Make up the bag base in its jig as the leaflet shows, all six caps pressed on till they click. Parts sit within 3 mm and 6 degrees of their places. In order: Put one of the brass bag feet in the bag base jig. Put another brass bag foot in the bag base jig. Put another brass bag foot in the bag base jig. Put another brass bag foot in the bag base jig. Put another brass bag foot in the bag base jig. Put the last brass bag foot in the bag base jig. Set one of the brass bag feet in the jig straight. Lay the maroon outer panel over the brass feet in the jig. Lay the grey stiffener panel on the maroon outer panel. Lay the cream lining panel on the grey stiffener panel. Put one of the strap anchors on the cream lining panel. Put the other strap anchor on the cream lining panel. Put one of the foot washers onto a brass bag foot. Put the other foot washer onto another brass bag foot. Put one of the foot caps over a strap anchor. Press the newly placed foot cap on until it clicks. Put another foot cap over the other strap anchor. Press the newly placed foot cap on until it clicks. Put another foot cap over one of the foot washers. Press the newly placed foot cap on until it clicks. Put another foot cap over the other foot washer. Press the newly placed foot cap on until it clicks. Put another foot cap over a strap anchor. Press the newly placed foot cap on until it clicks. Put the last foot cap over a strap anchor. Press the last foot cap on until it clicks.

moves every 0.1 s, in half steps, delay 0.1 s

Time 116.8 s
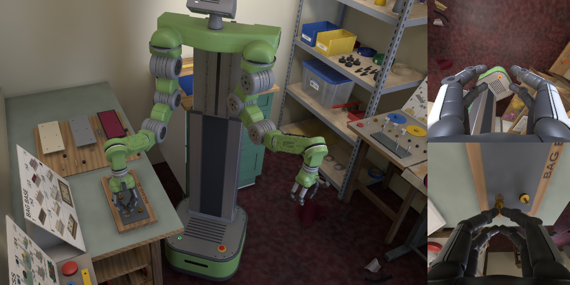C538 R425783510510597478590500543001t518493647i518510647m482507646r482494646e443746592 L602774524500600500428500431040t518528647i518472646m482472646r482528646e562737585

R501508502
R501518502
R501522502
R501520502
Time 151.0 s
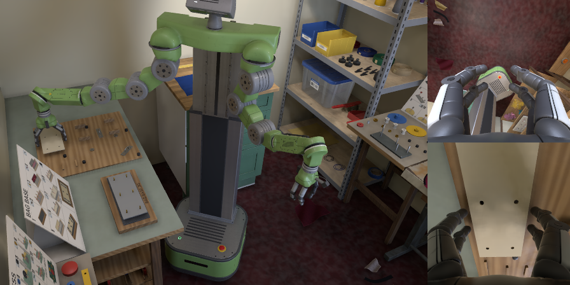C538 R306796633500600500590500544106t518440646i518562647m482562647r482439647e382720629 L601773524500600500428500431040t518528647i518472646m482472646r482528646e562737584

Rt500505500i500489500m500489500r500511500
Rt500493500i500499500m500499500r500502500
Rt500503502i500486501m500486501r500515501
Rt500515502i500473500m500472500r500530500
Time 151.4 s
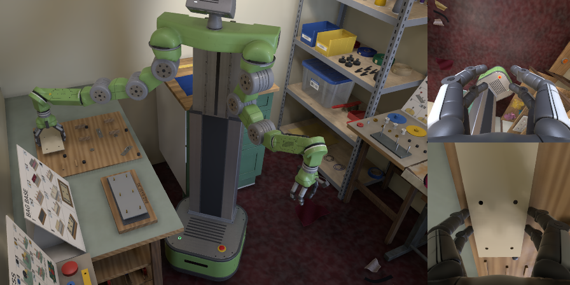C538 R306796633500600500590500544099t518441646i518556647m482556646r482443646e382720629 L601773524500600500428500431040t518528647i518472646m482472646r482528646e562737584

Rt500524501i500462497m500462497r500540497
Rr500541496
Rt500521500
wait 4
R505496503
hold
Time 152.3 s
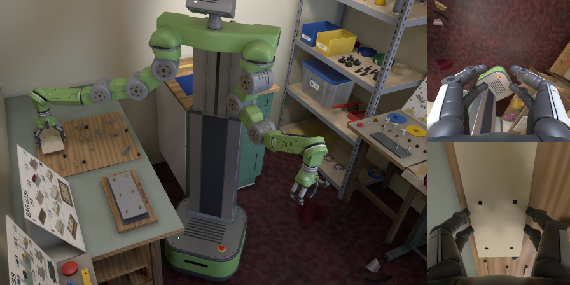C538 R306796633500600500590500544094t518444648i518554647m482554647r482444646e382720629 L601773524500600500428500431040t518528647i518472646m482472646r482528646e562737584

hold
hold
R502486501
R506474498
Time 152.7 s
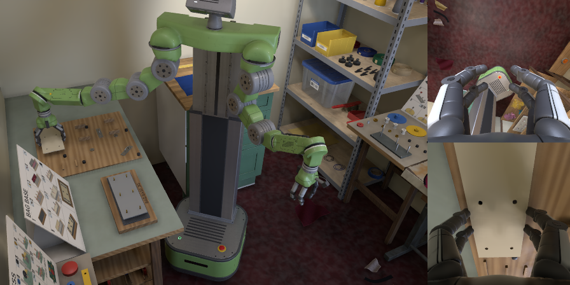C538 R306795633500600500590500544094t518444648i518554647m482554647r482444646e382720629 L601773524500600500428500431040t518528647i518472646m482472646r482528646e562737584

R518462484
R536458467
R558460448
R573466436
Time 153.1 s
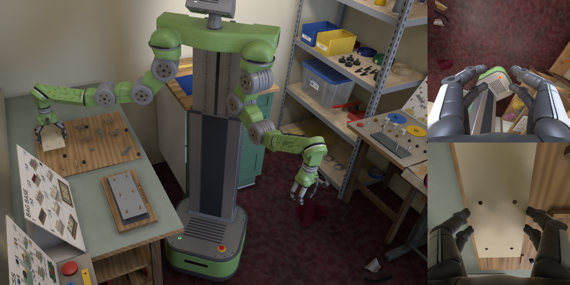C538 R311788628499600500590501544094t518444648i518554647m482554647r482444646e387723627 L601773524500600500428500431040t518528647i518472646m482472646r482528646e562737584

R584476429
R586484430
R589492431
R589496433
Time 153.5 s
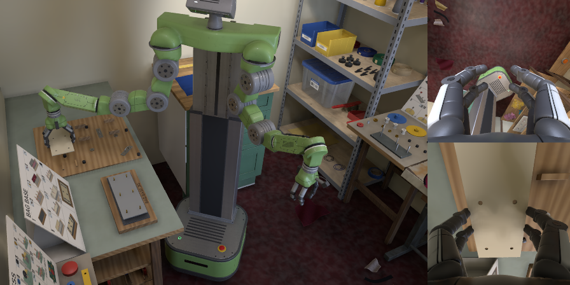C538 R328783613498600500590501544094t518444648i518554647m482554647r482444646e402731621 L601773524500600500428500431040t518528647i518472646m482472646r482528646e562737584

R592500435
R594500436
R594500436
R592500435
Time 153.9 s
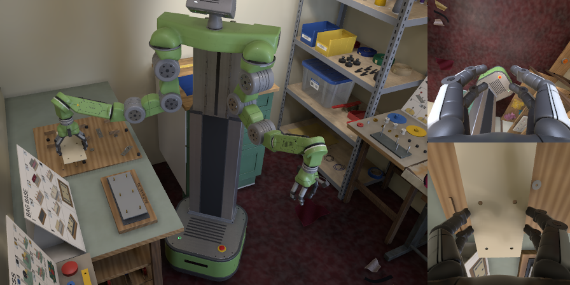C538 R346783599499600500590501544094t518444648i518554647m482554647r482444646e418737617 L601773524500600500428500431040t518528647i518472646m482472646r482528646e562737585

R589500433
R587500432
R586500428
R585500426
